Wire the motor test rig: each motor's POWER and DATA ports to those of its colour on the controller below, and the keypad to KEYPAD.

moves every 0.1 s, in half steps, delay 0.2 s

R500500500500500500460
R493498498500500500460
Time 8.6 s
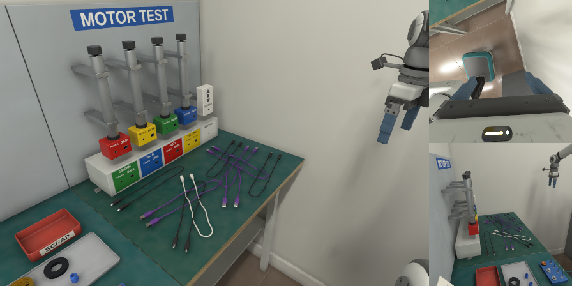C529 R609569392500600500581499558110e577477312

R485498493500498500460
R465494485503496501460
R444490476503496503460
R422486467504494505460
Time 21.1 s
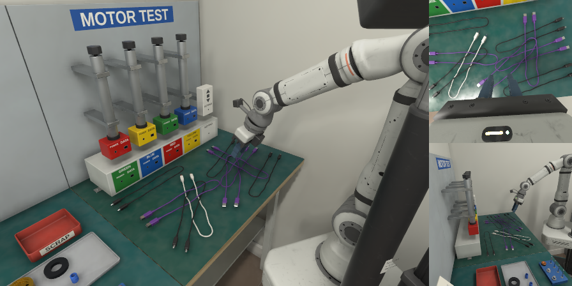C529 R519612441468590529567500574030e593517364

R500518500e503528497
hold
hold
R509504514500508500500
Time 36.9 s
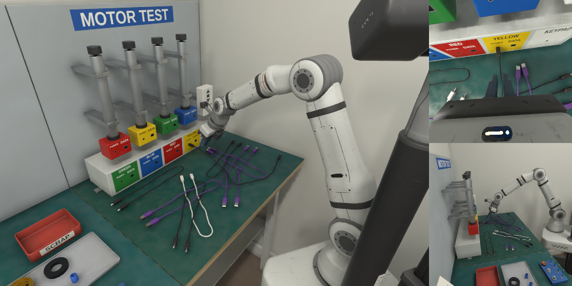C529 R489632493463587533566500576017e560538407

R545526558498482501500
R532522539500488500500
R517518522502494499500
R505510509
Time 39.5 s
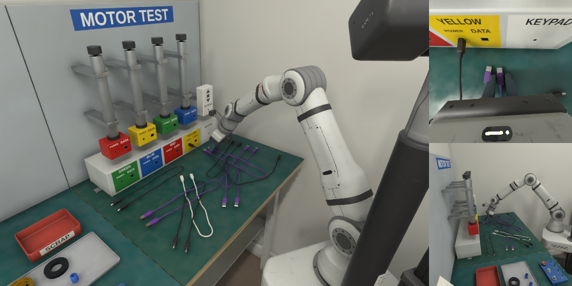C529 R497648509460588526554500584020e559549424

hold
hold
hold
hold
hold
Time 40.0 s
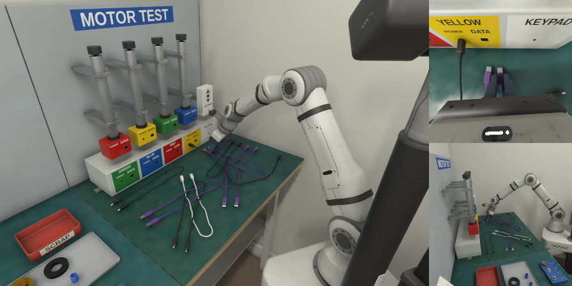C529 R497648509460588526554500584014e559549424

R500486500
R500468500
R499442496
R496428491
R489432470500502500500
R478450448501506502500
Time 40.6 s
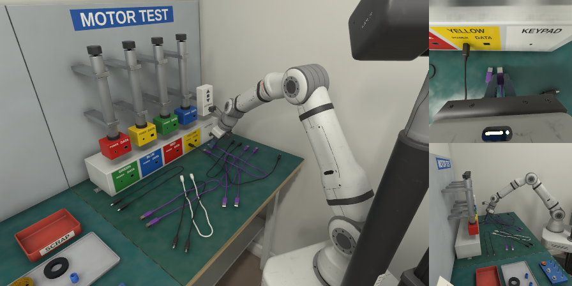C529 R497642509460588526554500584014e560547422

R465474423503508503500
R457492407503508503500
R443500406501508502500
R432502415501506502500
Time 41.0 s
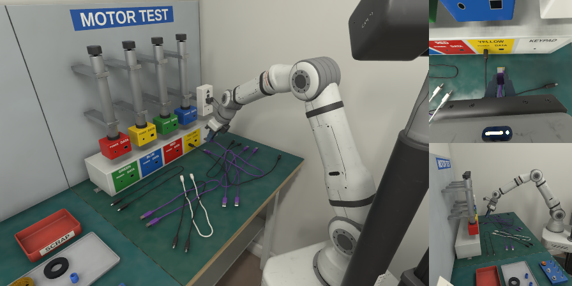C529 R493631499460587529557499582014e562540411

R417504426
R407502434
R401502437
R404502438501502502500
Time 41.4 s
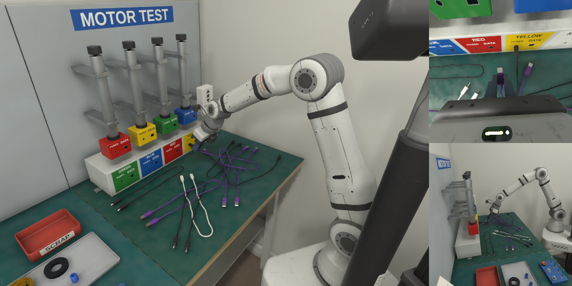C529 R479631481460586532561499579014e558537402

R412506441501504502500
R422510452501504502500
R442524470501504502500
R463532488
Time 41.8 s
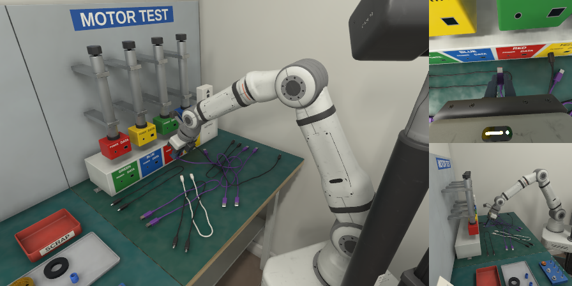C529 R459632468460586533562499578014e549540399

R481530501
R491520504
R496510501
R498504501
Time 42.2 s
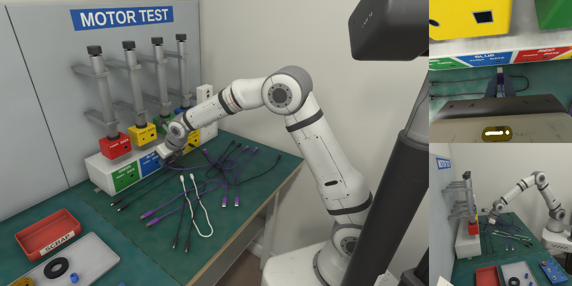C529 R450638464460585534563499577014e542544399

R500500500
hold
hold
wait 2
R498498501
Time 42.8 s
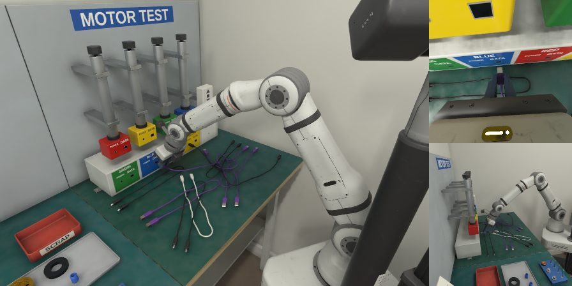C529 R449639464460585533563499577014e541545400

R495498504
R491500505
R489500506
R489498506
R489498506
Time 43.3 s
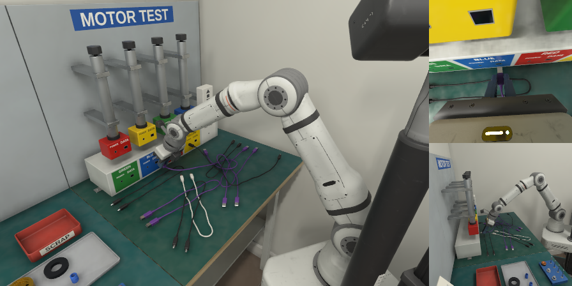C529 R448639465460585533563499577014e540545400

R490500508
R490500508
R492500507
R490500508
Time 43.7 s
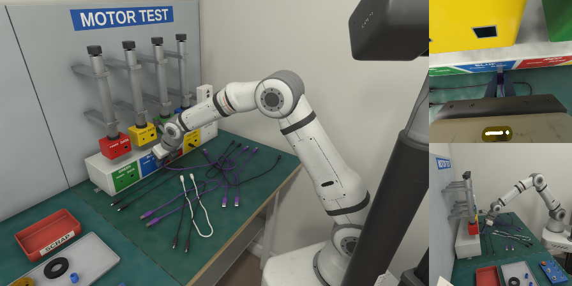C529 R446639467460586533563499577014e539547401

R489500511
R489500511
R487500511
R487500511
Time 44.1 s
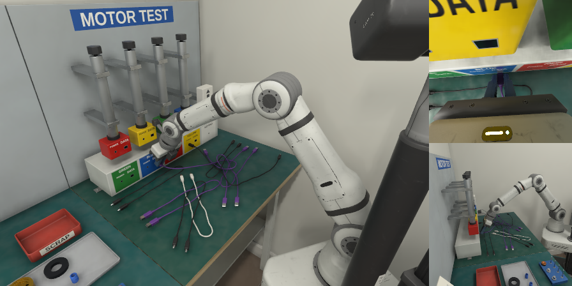C529 R445639468461586533563499577014e537548402

hold
R490500508
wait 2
R497500503
R502500499
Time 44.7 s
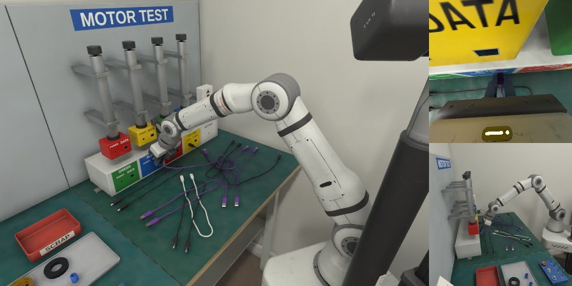C529 R444639468461586533563499577014e536549403

hold
hold
R502500499500500500516
hold
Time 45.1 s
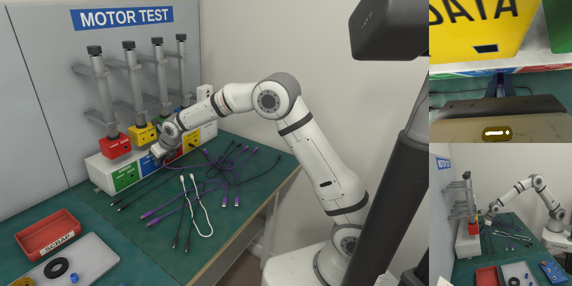C529 R444639468460585533563499577014e537548403

hold
hold
hold
hold
R501498497
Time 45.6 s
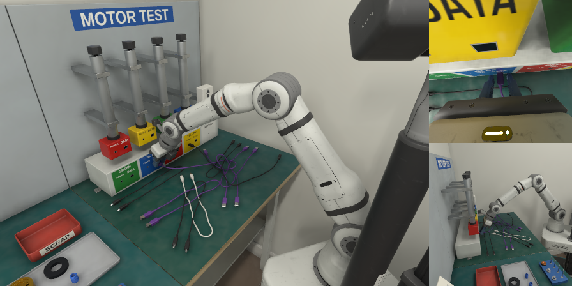C529 R444639468460585533563499578030e537548403

R505490496
R511480494
R525466493
R544456497
R563450508500504500500
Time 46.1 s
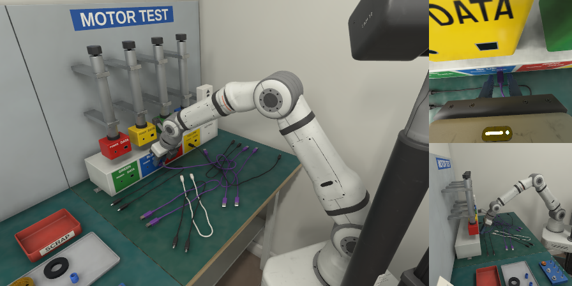C529 R445637467460585533563499578030e539547402

R579456524500510500500
R592470536499520498500
R601484541499532498500
R604494544500542500500
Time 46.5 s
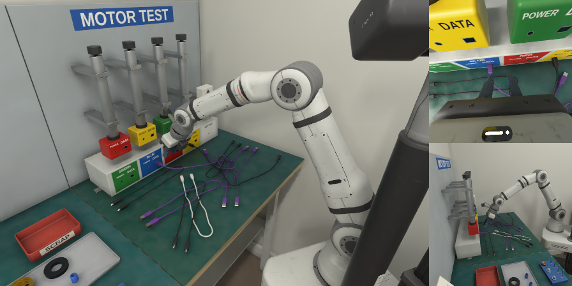C529 R457628469461585535566499575030e549540398

R606498544500546500500
R607500545499550498500
R607502545499550498500
R607500545500550500500
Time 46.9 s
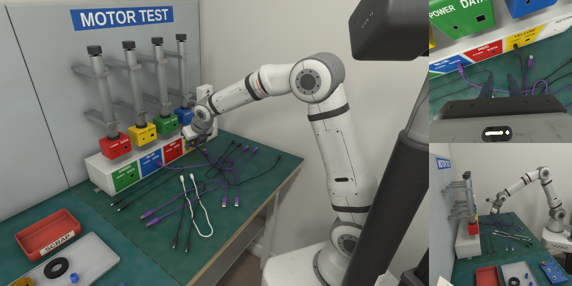C529 R479626478472585544584500555030e558535397

R608500543500550500500
R605504546499550498500
R601508552499550498500
R596514558499550498500
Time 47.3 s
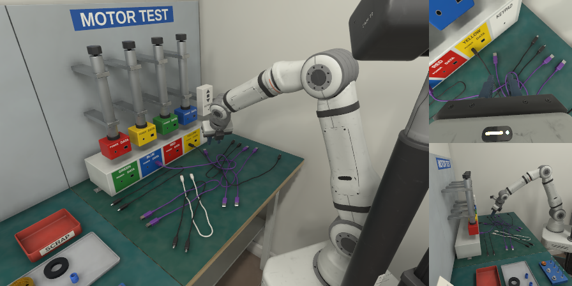C529 R502626487489586550598500522030e564533397

R591520562500550500500
R588526563500548500500
R581528562500546500500
R562532547501536497500
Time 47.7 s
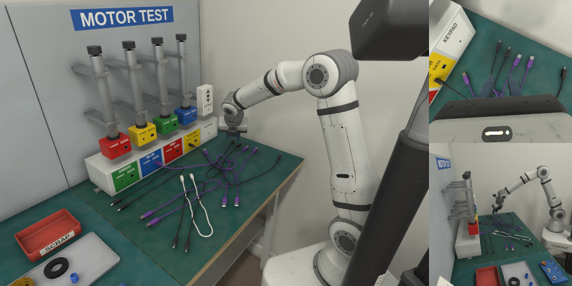C529 R522629499507586550599500485030e565535403

R542536531501524497500
R521532516500512500500
R509524507
R500512500
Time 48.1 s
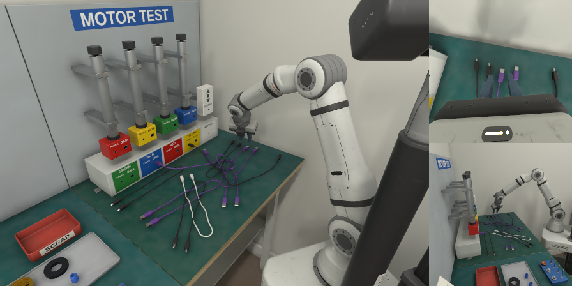C529 R535635509520586547592500461030e564540412

R499504498
hold
hold
hold
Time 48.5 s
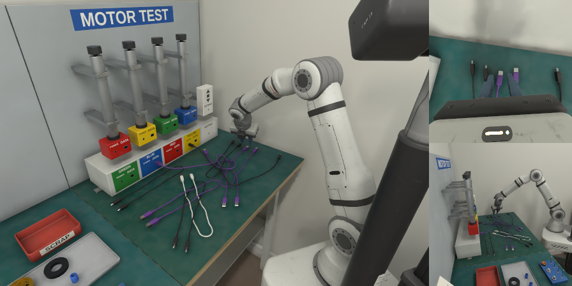C529 R537639510521586546591500458030e564541414

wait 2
R497504499500508500500
R496508500500518500500
R494516500498528501500
R495522498496534501500
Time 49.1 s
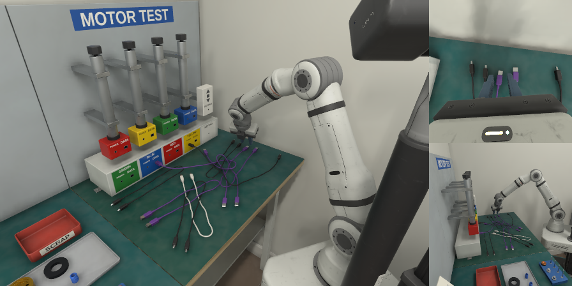C529 R537639510522586546590500457030e564541414

R496528500498528501500
R497530499500516500500
R499524498
R499516498
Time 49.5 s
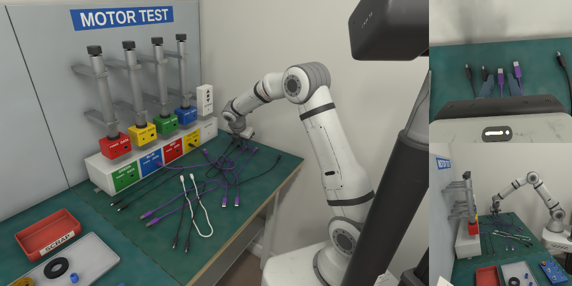C529 R535644510531587539578500438030e559545419

R500508500
hold
hold
R500498500500500500470
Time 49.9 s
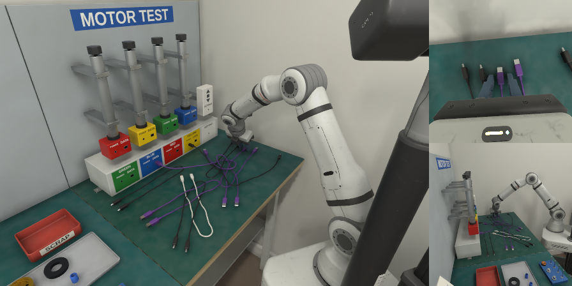C529 R535648510531587538578500437030e558547421

hold
hold
hold
hold
hold
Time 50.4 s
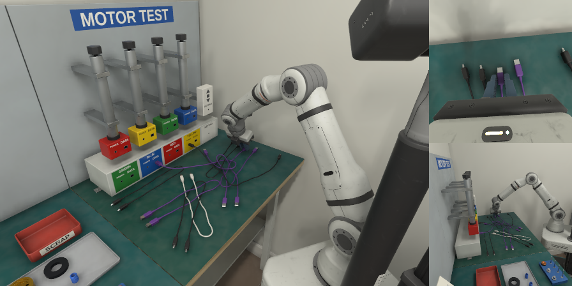C529 R535647510531587538578500437015e558547421

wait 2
R500486500
R500470500
R499444498
R494426496500496500500
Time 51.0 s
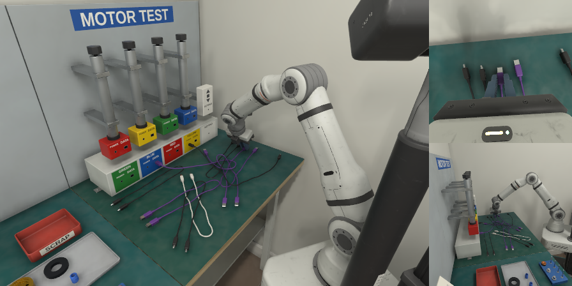C529 R535646510531587538578500437014e558547420

R481430488500482500500
R464450477500468500500
R445474467502454499500
R432492461502442499500
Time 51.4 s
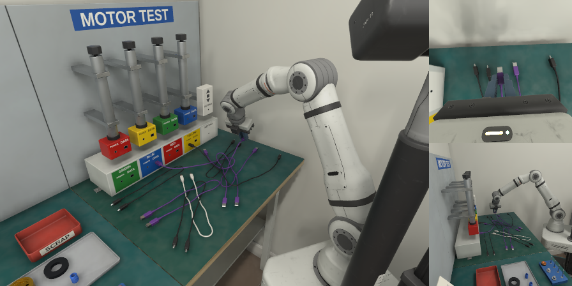C529 R534634509529587540581500441014e561542415

R424502456502436499500
R419502455500434500500
R411502456500434500500
R404502459501434502500
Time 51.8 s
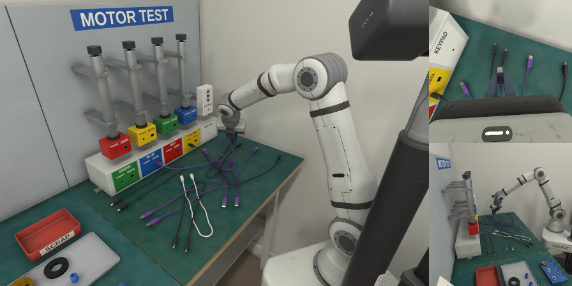C529 R518631500509586550598499482014e562537406

R398502461501436502500
R394500463501436502500
R390502469501434502500
R390502473501434502500
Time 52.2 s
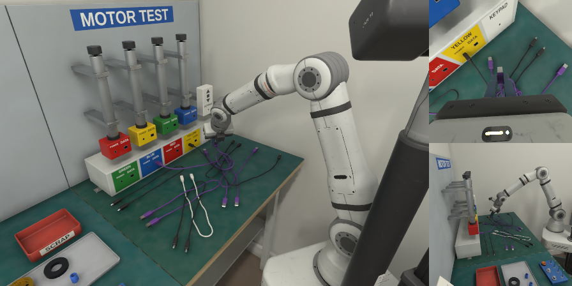C529 R498631491485586549596499529014e561536402

R395506482501440502500
R406512488501448502500
R430524496501464502500
R455532504501480502500
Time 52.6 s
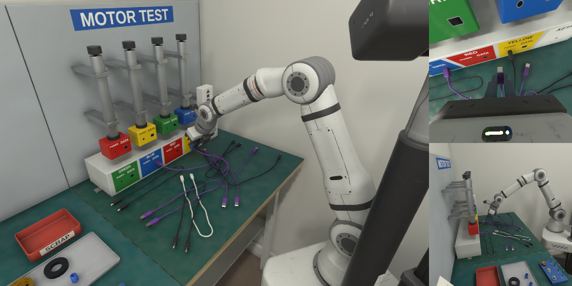C529 R475632486465585538573499568014e555539404

R477530507500492500500
R489522504
R496512501
hold
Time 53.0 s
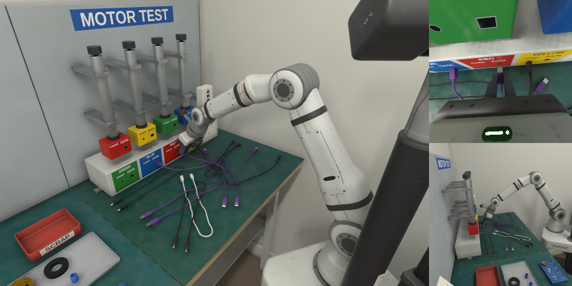C529 R467638487460585534563499577014e549544409

hold
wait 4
R499498503
R495498504
R492500507
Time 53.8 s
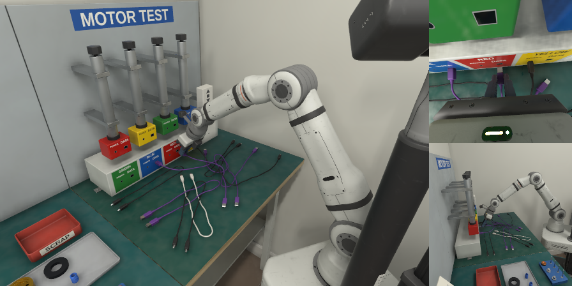C529 R466639487460585534563499577014e548545410

R490500508
R492500507
R492498507
R490500508
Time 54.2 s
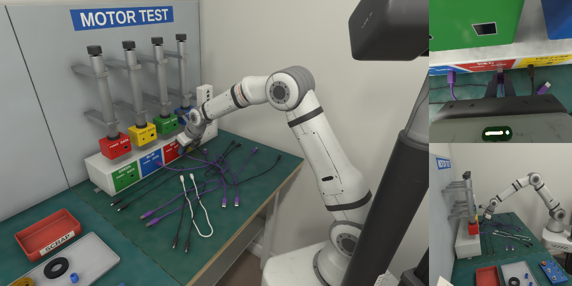C529 R465639488460585534563499577014e547546411

R489500511
R487500511
R487500511
R484500515
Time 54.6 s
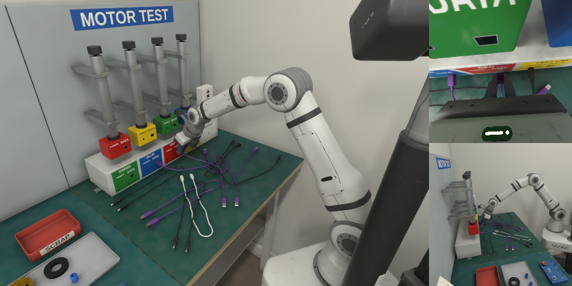C529 R463639489460586533563499577014e546547411

R482502515
hold
hold
R495502504
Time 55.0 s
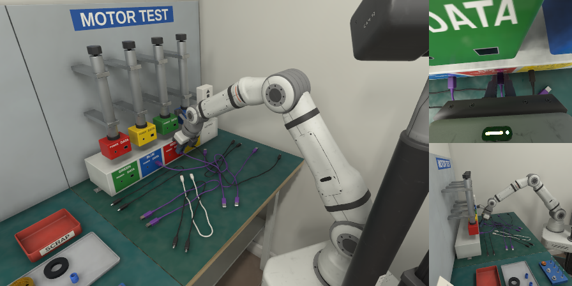C529 R462638490461586533563499577014e545548412

R500502500
R502502499
R502500499501500502500
hold
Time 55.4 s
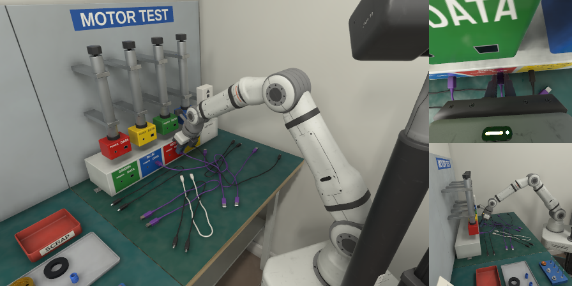C529 R462638490460585533563499577014e545548412

hold
R502500499500500500516
hold
hold
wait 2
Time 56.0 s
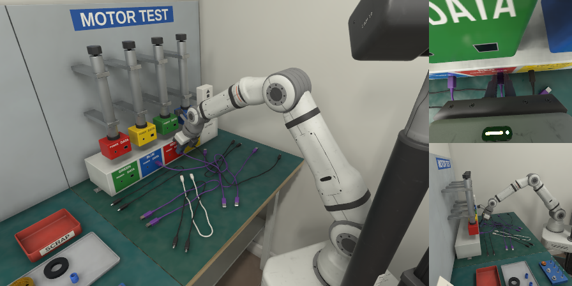C529 R462639490460585533563499578017e545548412

hold
R501498497
R504490494
R511480489
R521466477500492500500
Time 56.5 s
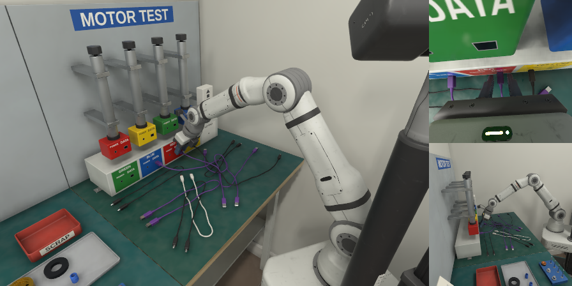C529 R463639490460585533563500578030e546547412

R532458460500480500500
R540458442500462500500
R546464429500448500500
R548470422497440499500
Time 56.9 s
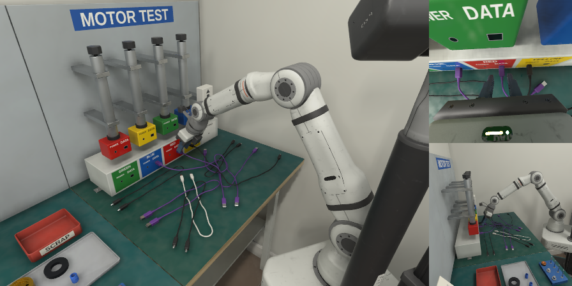C529 R466634486458585532560499580030e551543407

R548474418497436499500
R548484416499434498500
R549492415500432500500
R549498415499432498500
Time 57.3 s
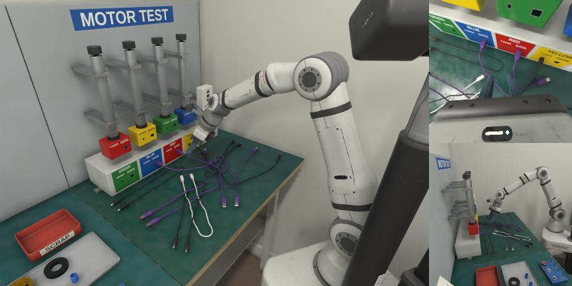C529 R477626469449586511521499598030e562535400

R551500415499434498500
R552502416499434498500
R551504419497434499500
R546508429499434498500
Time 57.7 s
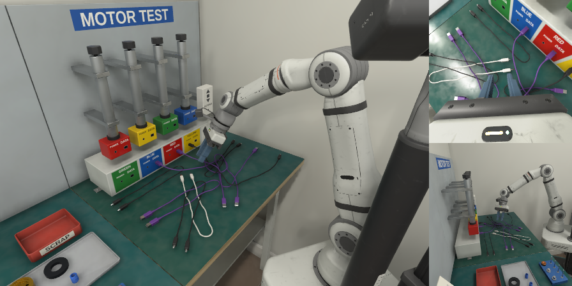C529 R487625452450586487473499596030e568532395

R541512438499434498500
R534516447499434498500
R528518455499434498500
R528518460499434498500
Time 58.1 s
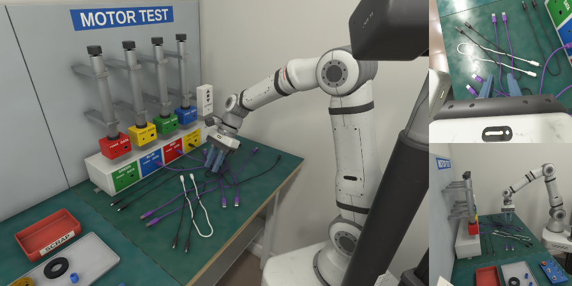C529 R496626438460586469436499577030e570531393

R528518462499434498500
R529520463499436498500
R528522466502438499500
R524528472500450500500
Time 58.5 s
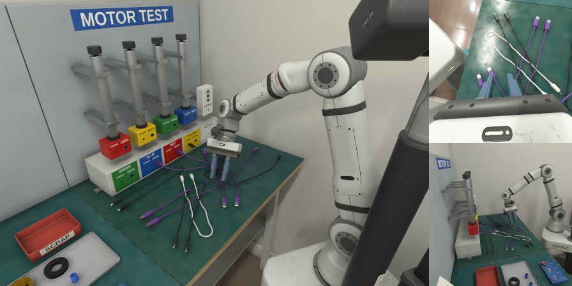C529 R503630428483587453406500533030e566532395

R516534479500466500500
R507532491500482500500
R503526497
hold
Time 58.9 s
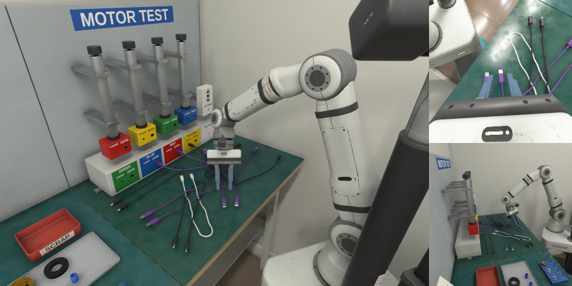C529 R508636422501587450400500498030e562534396

R500504500500500500500
hold
R500500500
hold
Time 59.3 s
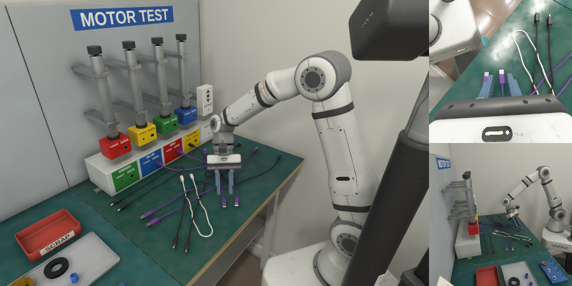C529 R508639421503587450400500494030e560535397

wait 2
R500508500
R497518499500502500500
R497530499500504500500
R497536499500504500500
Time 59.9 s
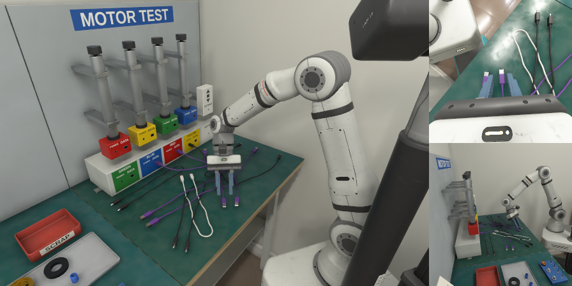C529 R508641421503587450400500495030e560535398

R498532501
R498522501500502500500
R499512498
hold
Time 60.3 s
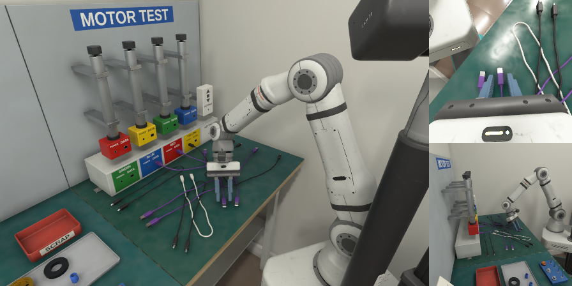C529 R507647421502587450400500497030e557537400

hold
R500498500500500500470
hold
hold
hold
